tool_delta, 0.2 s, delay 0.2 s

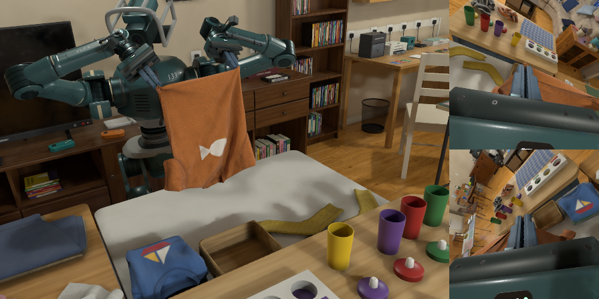R -206 262 1008, 55 45 -70, -80 52 -30, 3. L 17 258 1133, 35 45 -82, -84 -24 -49, 3. Base. Camera 1496, -2 42 91, 100 6 0

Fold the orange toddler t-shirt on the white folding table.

R500500500500500500502 L500500500500500500503 B463560515
